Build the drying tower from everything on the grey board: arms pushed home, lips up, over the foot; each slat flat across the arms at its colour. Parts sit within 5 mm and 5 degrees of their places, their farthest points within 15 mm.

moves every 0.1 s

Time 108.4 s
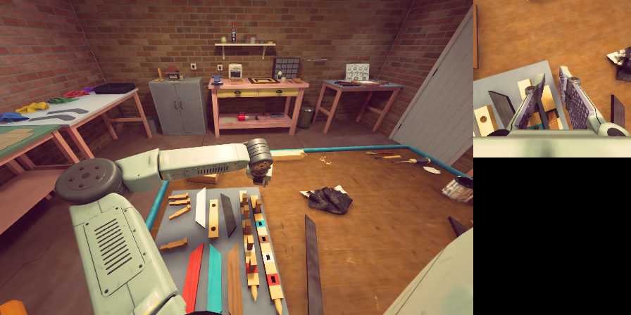C536 R525613371515587547597495477025e434558306 E471536

R454500532493498503500
R454499533492498503500
R455499533492498503500
R455500532492498503500
R454499532493498503500
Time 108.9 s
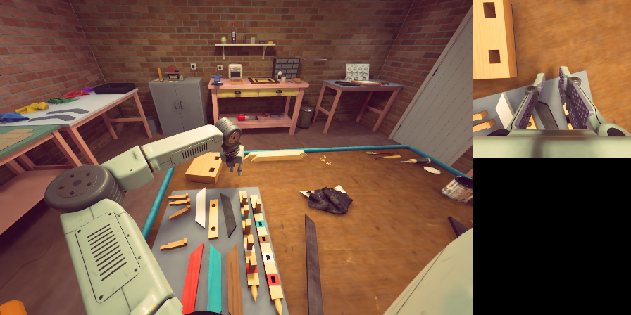C536 R499612389510594533598497481025e430560304 E471536

R456499531493498504500
R455499532492498504500
R457501531493498503500
R467511524495498503500
R478520516497498502500
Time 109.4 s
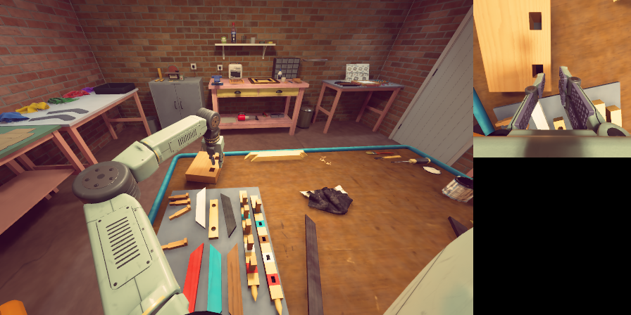C536 R478615404504598521599499484025e435562309 E471536

R490514508499499501500
hold
R501500500
hold
R500502500
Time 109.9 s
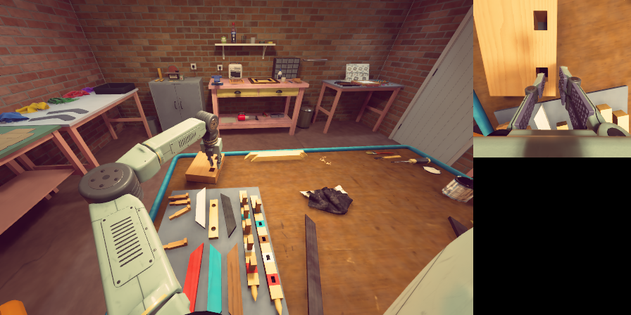C536 R476618405503598521599500485025e436564310 E471536

R500509500
R501516500
R500520500
R500519499
R500512499
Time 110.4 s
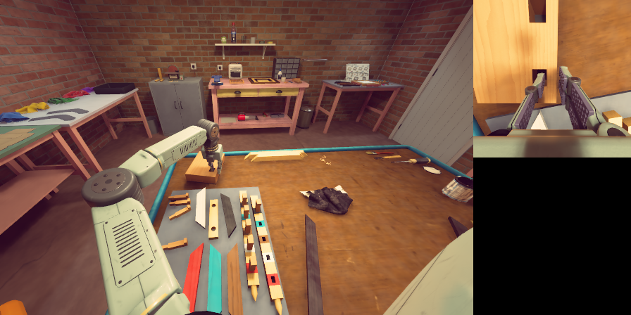C536 R477627405503598521599500485025e435567311 E471536

R500504500
hold
R500499500500500500475
hold
hold
R500500500
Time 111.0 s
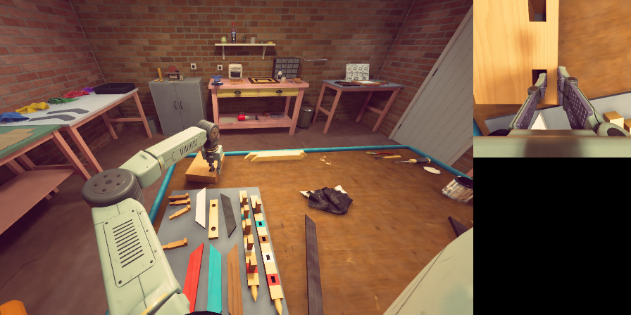C536 R476627405503598521599500485018e435568310 E471536

hold
hold
hold
hold
R509500502500496500500
R518500505500492500500
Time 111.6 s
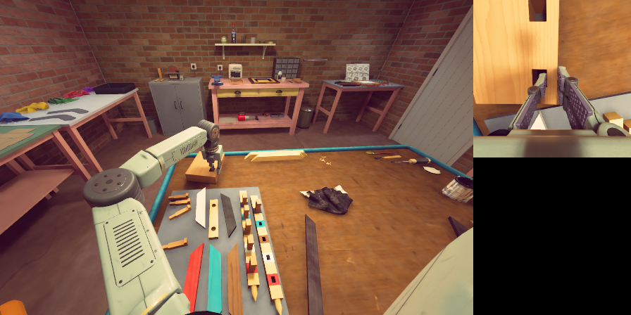C535 R477627405502598521599501487019e436568311 E471536

R525500507500490500500
R528500507500489499500
R529499507500489498500
R528499507501490498500
R529498507501490498500
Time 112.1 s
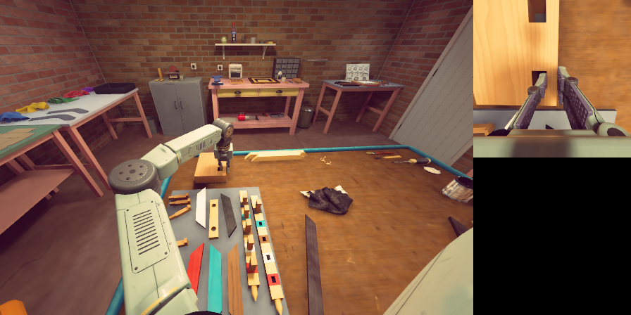C536 R488627409497598520600502508018e445566318 E471536

R529498507501491498500
R528498507501491499500
R528497507501491499500
R528497508501490499500
R528497508501490498500
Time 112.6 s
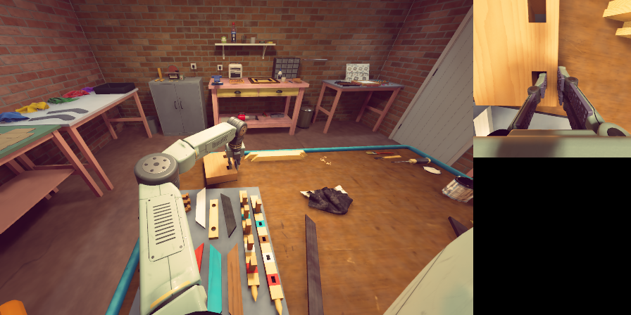C536 R500627412493598519596502527018e456566324 E471536

R529497508501490499500
R528497508501490499500
R527497508501490498500
R524497508501491498500
R518497504501495499500
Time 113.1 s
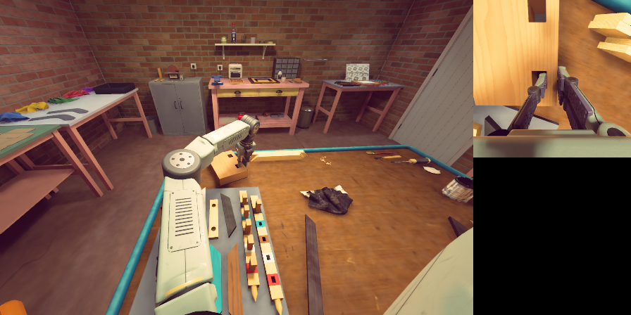C536 R510628417490598518590501544019e469567329 E471536

hold
R507497500
hold
R504497500501500499510
R503497500501501499505
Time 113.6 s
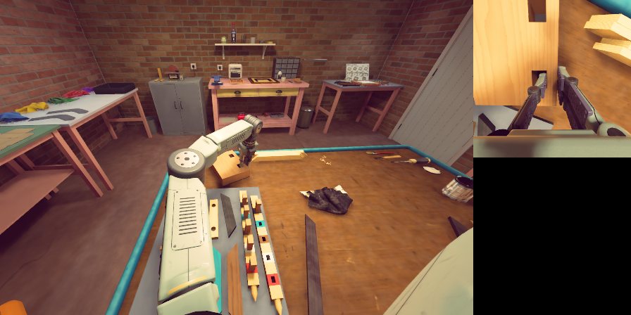C536 R513627417489598518588501547020e470566330 E471536

R502498500500501499500
hold
hold
hold
hold
R500483499500501500500
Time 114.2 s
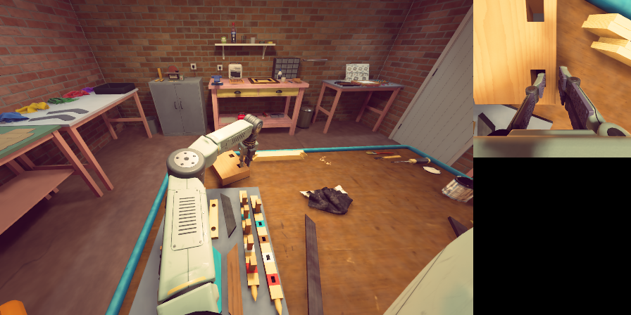C535 R513627417490598518589500546024e470566330 E471536

R500467498500503501514
R499467494500510503500
R498480490499516504500
R498489488498518505500
R499492488498518505500
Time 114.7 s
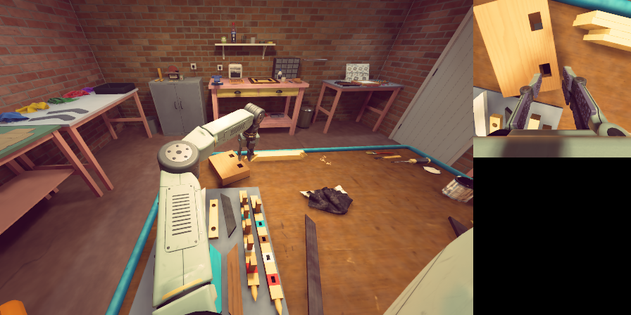C536 R513614414489597519595505530038e468559327 E471536

R499495488498518505500
R498497488498518505500
R498497488499518505500
R499496488499518505500
R499497488498518505500
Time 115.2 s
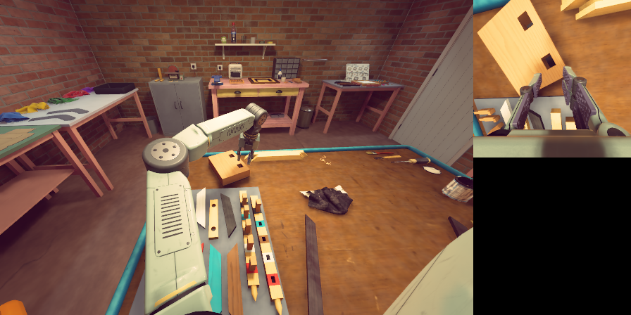C535 R512611407486597522598516492038e462556324 E471536

R499497488498518505500
R498497487498518505500
R498496487498518505500
R498496487498518505500
R499496487498518504500
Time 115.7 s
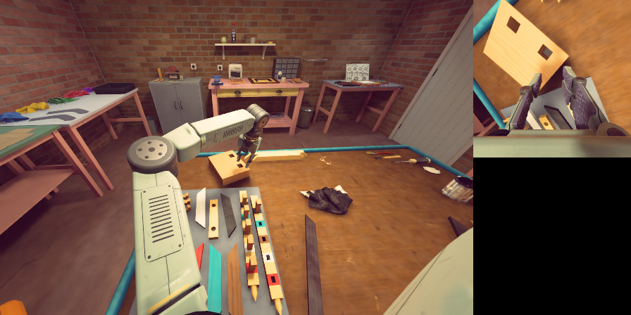C535 R511609400485596524588524458038e457553321 E471536

R499497487498518504500
R499497487498518505500
R498496487498518505500
R499495486498518505500
R499496486498518505500e490499494
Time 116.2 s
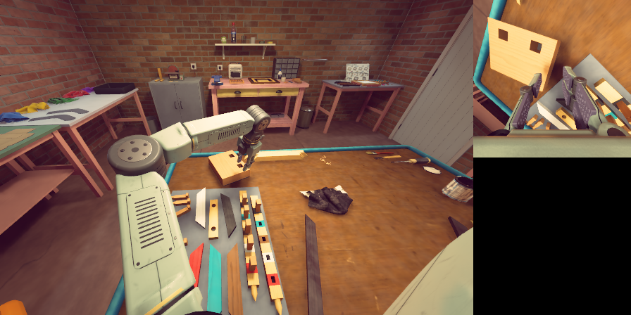C536 R510607393485595526568529432038e451550317 E471536

R499496486498518505500
R498496485498518505500
R498496485498518505500
R498496485498518505500
R499495485498518505500
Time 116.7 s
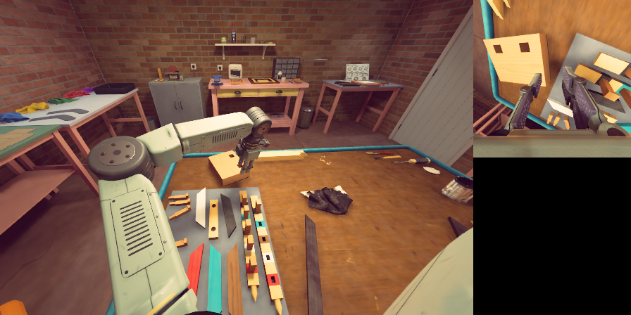C536 R510605384485595528534532411038e446549313 E471536

R499495484498518505500e490508496
R499495484498518505500e490513498
R498496485498518505500e492506496
R499496485498518505500e493499494
R499496483498518505500
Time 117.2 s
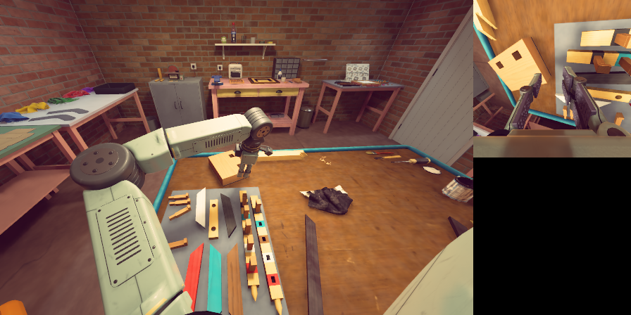C536 R509602375486594530498530405038e440551310 E471536

R499496484498518505500
R499497484498518506500
R499498484498518505500
R500498484498518505500
R500499484498518505500
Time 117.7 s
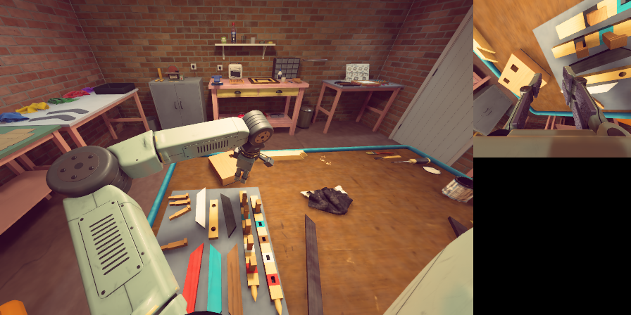C536 R509601366488594532463526411038e436550305 E471536

R500500484498518505500
R500501485498518505500
R501502485498518505500
R501503484498518505500
R501504484499518505500
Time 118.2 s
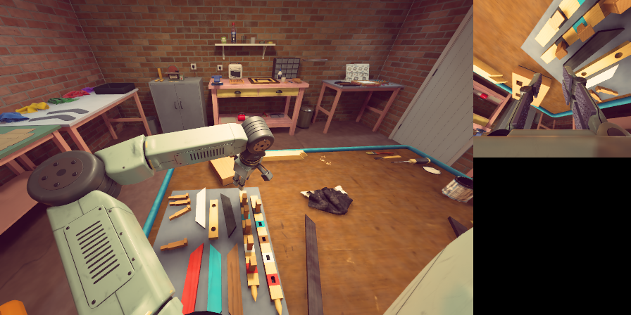C536 R509602357490594533432518429038e432550302 E471536

R501505485499518505500
R502507485499518504500
R503509485498518504500
R502510485498518505500
R502511485499518505500e494510498
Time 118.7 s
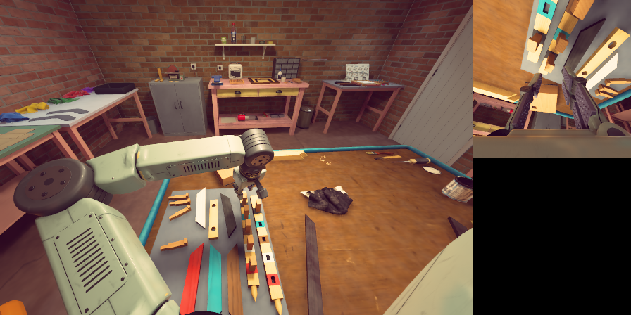C536 R510606349493594534410509456038e429553299 E471536

R503513485499519504500
R504515485499519504500
R503521486499518505500
R503527487499517504500
R502533491499511503500
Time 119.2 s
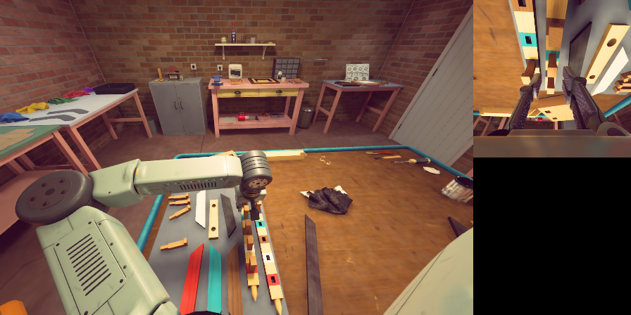C535 R512616341497594535401501490038e426559298 E471536

R501534495
R500520498
R500507500
hold
hold
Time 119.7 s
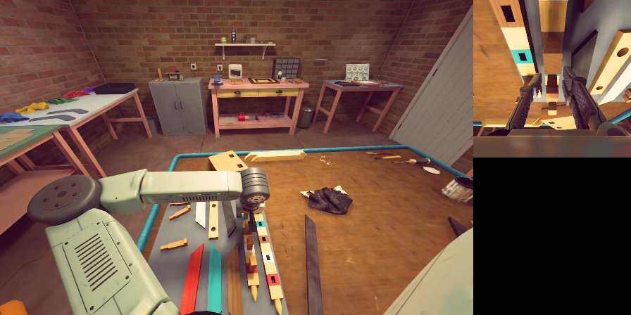C535 R512626340497594534400500493038e426563299 E471536

R500508500
R500517500
R500520500500501500500
R500518500
R500511500
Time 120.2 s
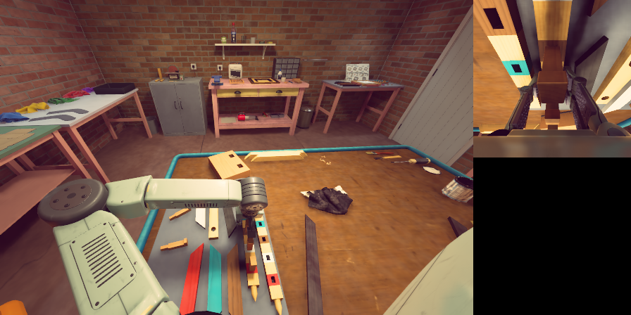C536 R512634340498594534400500494038e426566300 E471536

hold
hold
R500500500500500500462
hold
hold
hold
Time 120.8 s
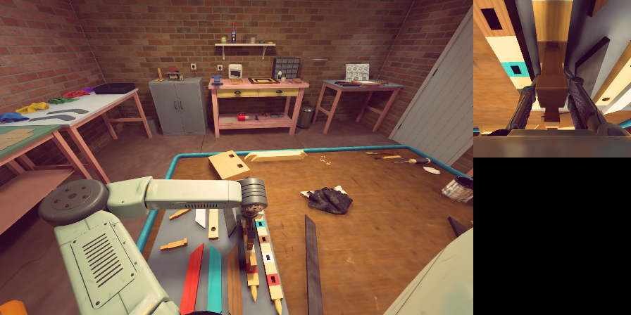C536 R512634340498594534400500494031e426567300 E471536

hold
hold
hold
hold
R499483501499499498500e498497495
R498468503498497497500e495492492
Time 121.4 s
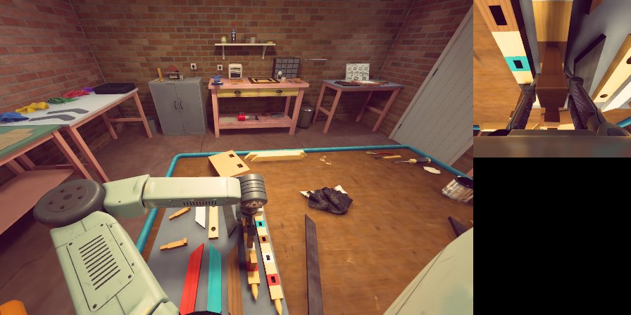C536 R512629340499594533400501493031e425566299 E471536

R496464506495494493500
R495467511493490489500
R493476512492489488500
R493483512492489488500
R493486512492489488500
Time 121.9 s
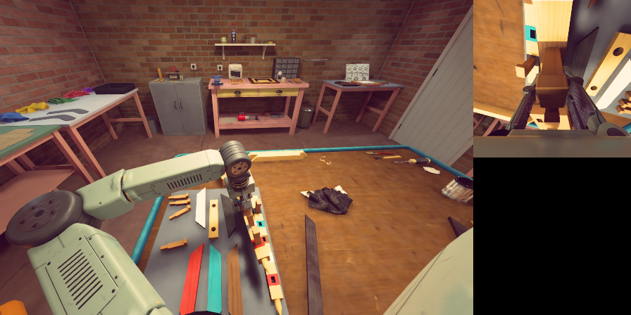C536 R509616346514597521406519473031e420567293 E471536

R494487513492489488500
R494489513492489488500
R494489514492488488500
R494489516493488488500
R495489519493489488500
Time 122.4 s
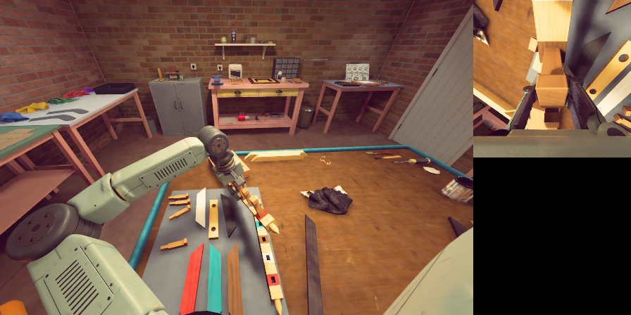C536 R505609354532594512420534450031e418573291 E471536

R496488522492489488500
R496487524492489488500
R496487527493488488500
R497487530493488488500
R498486534492488488500
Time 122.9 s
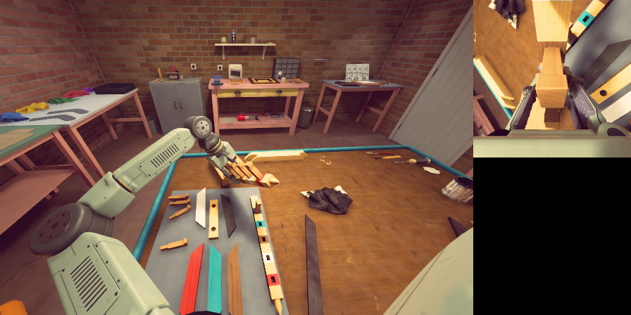C536 R503602369551586507442540429031e420578294 E471536

R498485538492489488500
R499484542493488488500
R499484545493488489500
R499485546493488489500
R499486544494487489500
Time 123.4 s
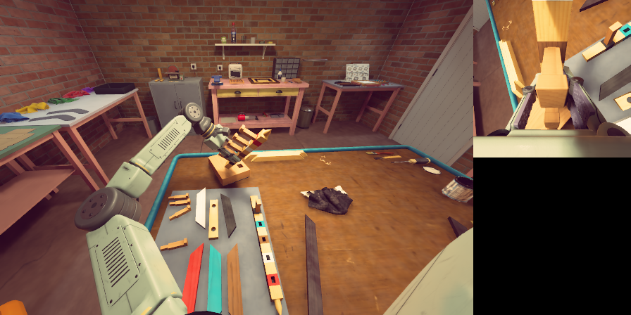C536 R502595390566575507466539414031e430579306 E471536

R498487541494487489500
R497488539494487488500
R496490537494487488500
R495492534494487489500
R494492531494486489500
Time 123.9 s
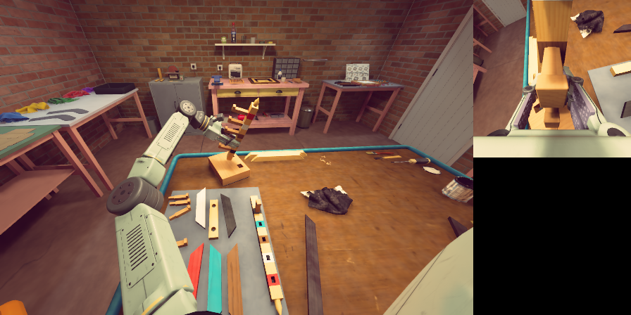C536 R500589413579559517499530405031e440579316 E471536

R494493529493486489500
R493495527493486489500
R493496525494486489500
R492496524494487489500
R492497524494487489500
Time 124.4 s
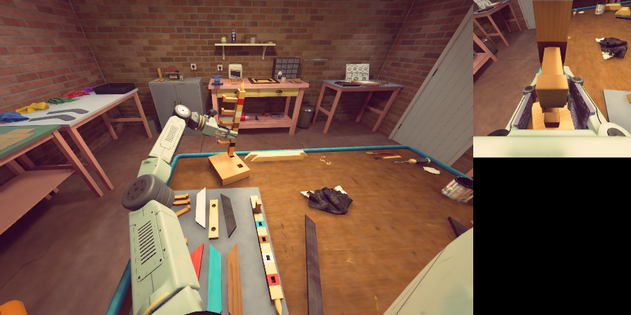C536 R496587426584546530525516405031e446580320 E471536

R492499523494487490500
R492503522494487490500
R494512518495490492500
R496520512497493494500
R497515506499496497500
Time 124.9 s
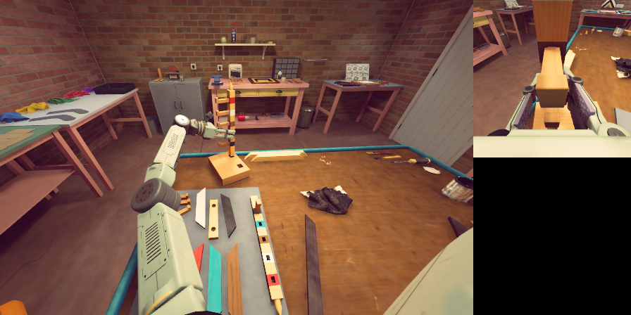C536 R493593437583535543546500411031e449585321 E471536

hold
R500499500
R500499500500500500500
R500500500
R500501499
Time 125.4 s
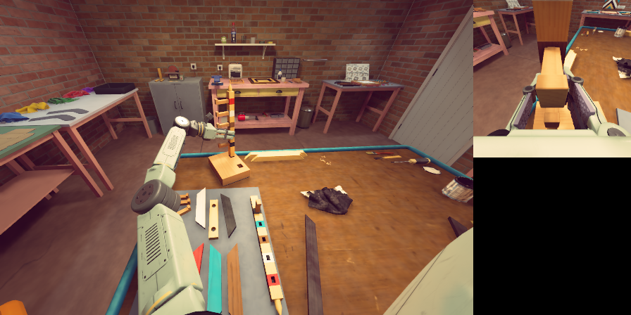C536 R492593437583535544546500411031e448586321 E471536

R500503499
R500506499
R500508500
R500511500499500501500
R500515500
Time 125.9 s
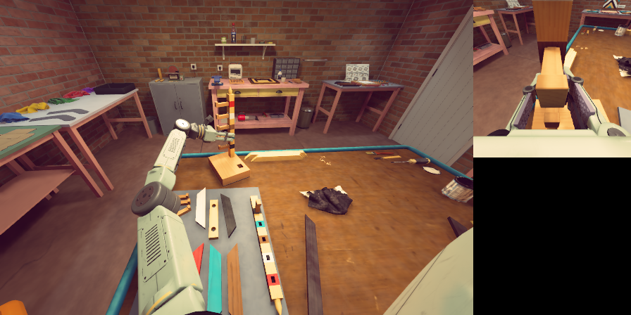C535 R492596437583535544547500411031e448588321 E471536

R500520500
R500524500
R500527501
R500528501
R500527501498500502500
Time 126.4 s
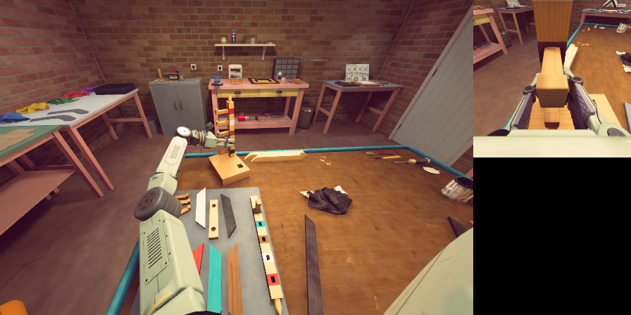C535 R492605437583534544547500411031e448593321 E471536

R501522500498500503500
R500517500498500504500
R500515500
hold
hold
R500507500499500501500
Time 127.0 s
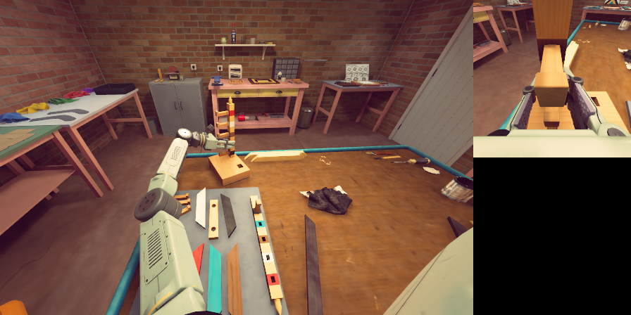C535 R492607437583535544547500412031e448594321 E471536

R500502500499500500511
R500501500
hold
R501499500500500500500
hold
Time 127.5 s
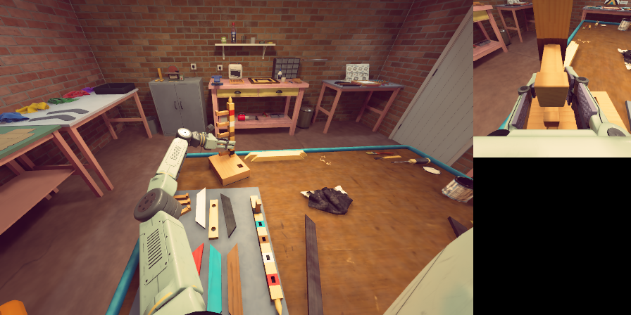C535 R492607437583535544547500412042e448594320 E471536

hold
hold
R485499492
R469498484500500501479
R458495479499500503500
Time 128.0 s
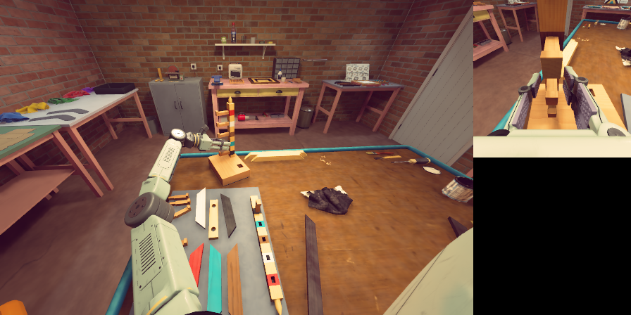C536 R484606432582536544547500412039e444594317 E471536

R458493479498501507500
R464493483496502512500
R473493487494503515500
R477493489494503516500
R479494489494503517500
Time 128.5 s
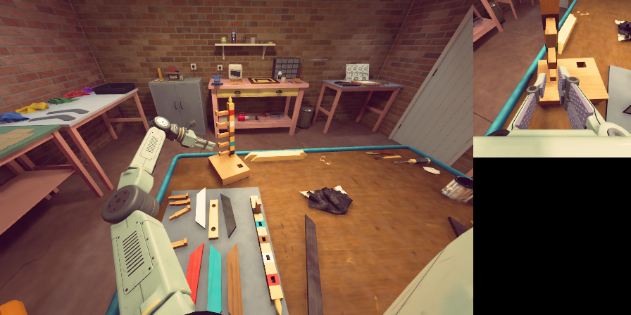C536 R467603424572559537543504410021e437583313 E471536

R480497486494503518500
R482501482494503517500
R483506477494503517500
R485510473495503518500
R487515468495503517500
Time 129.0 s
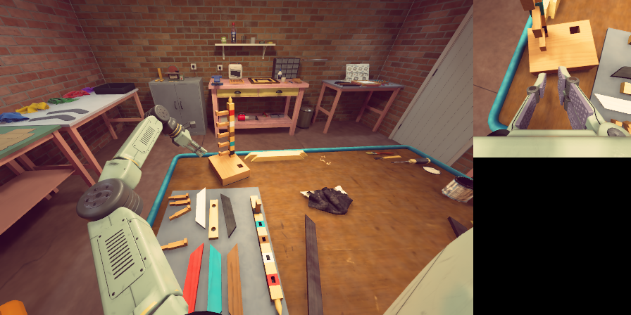C536 R458604413552581527537507407021e432574308 E471536

R488519463495503517500
R490522462495503517500
R491522461495504517500
R491520462495504516500e486486479
R490517465494504516500
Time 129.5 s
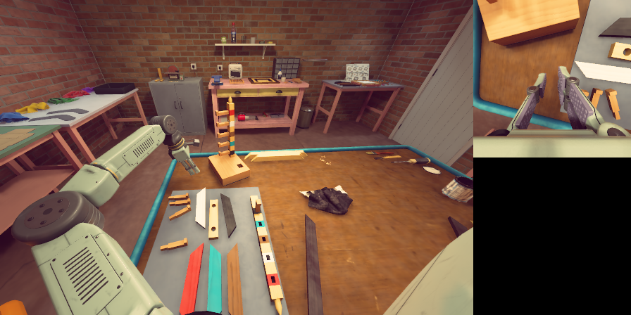C535 R452617390522596516528509404021e421568294 E471536

R489513468494504516500
R488510471494504516500
R488507474493504517500
R487503477493504517500
R488503479493505516500
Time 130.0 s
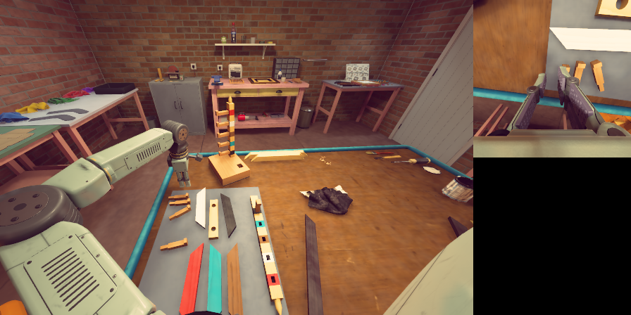C536 R445621376491600504518505402021e419559288 E471536

R488505480493504515500
R490513484494503512500
R493518489495502509500
R496513494497501505500
hold
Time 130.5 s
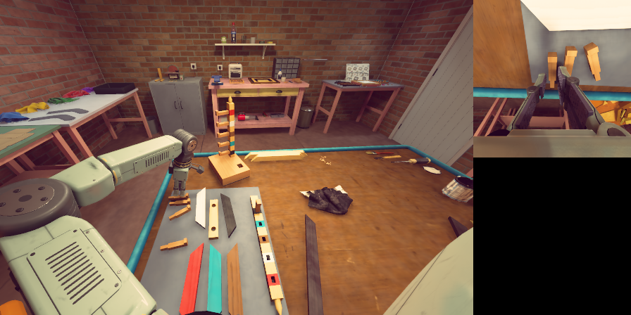C536 R441627369474597496513500401021e421556289 E471536

hold
hold
R500508501
R500516501
R500519501
R500516501
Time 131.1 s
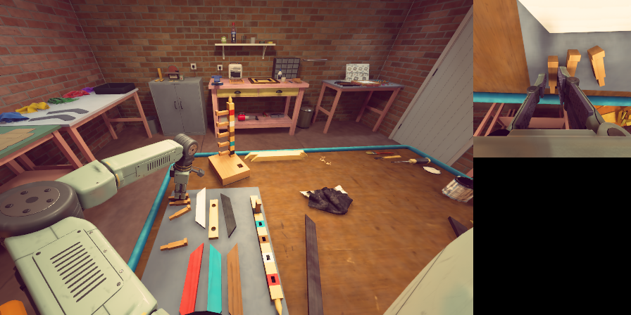C536 R441632369474597496513500401021e421559290 E471536

R500509500
R500503500
hold
R500500500500500500479
hold
hold
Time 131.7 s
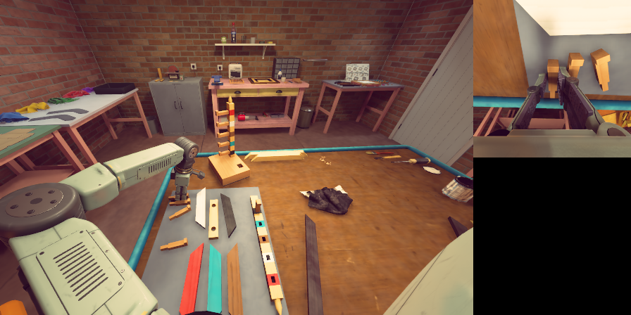C536 R441635369474597496513500401017e420560290 E471536

hold
hold
hold
hold
hold
R500489501
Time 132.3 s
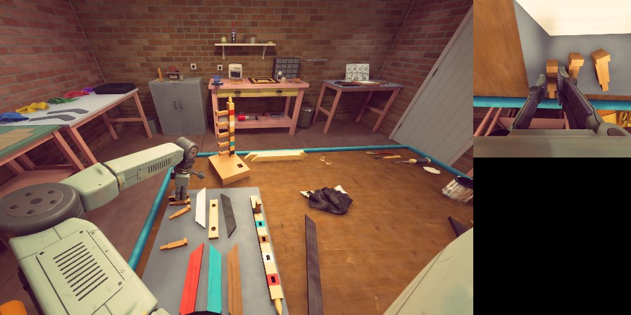C536 R441635369474597496513500401016e420560290 E471536

R500476502
R499469506
R499469508
R500474501
R501479492
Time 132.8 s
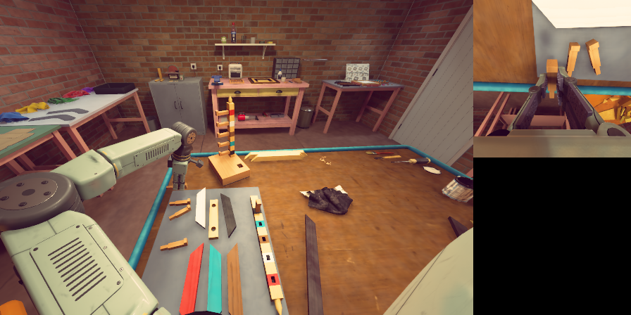C536 R441620371474597496513500401016e422553290 E471536

R500489492
hold
hold
hold
hold
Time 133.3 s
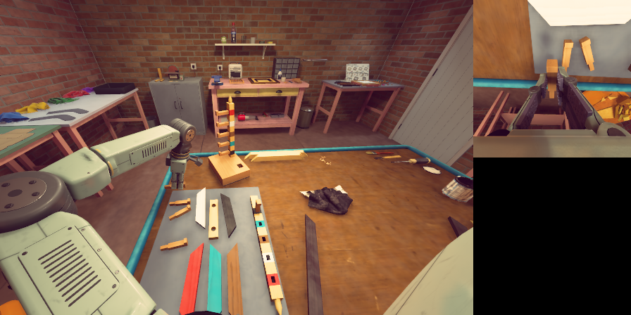C535 R441617369474597496513500401016e422551289 E471536

B500502501
B499507502
B497515505
B496522507
B495528509
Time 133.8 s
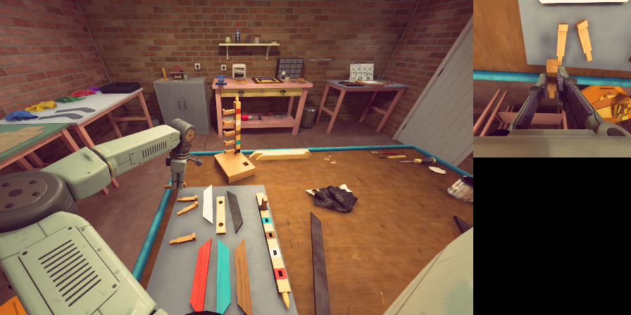C536 R441617369474597496513500401016e422551289 E471536

R500500500 B494533510
B493536511
B493538512
B493538512
B494536512
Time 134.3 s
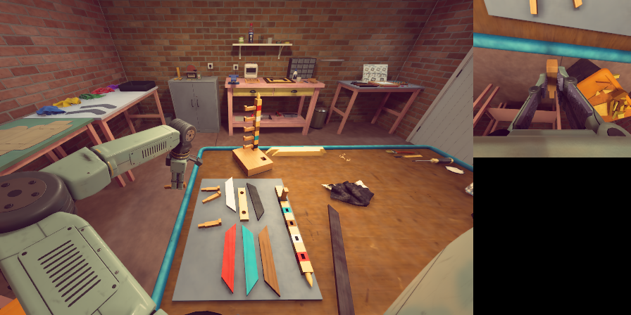C536 R441617369474597496513500401016e424551290 E471536

B494533511
B495528509
B496522507
B497516505
B498509503
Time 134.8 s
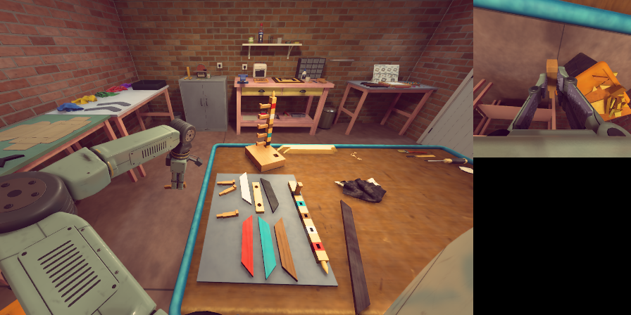C535 R441617369474597496513500401016e423551289 E471536

B500504502
B501506503
B502515505
B503524508
B504530510
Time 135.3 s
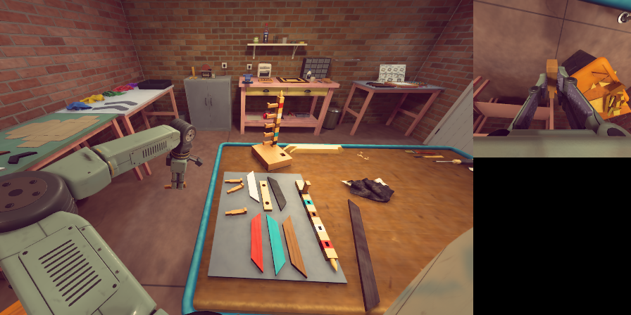C536 R441617369474596496513500401016e422551289 E471536

B505534512
B505537513
B505538513
B505536512
B504532511
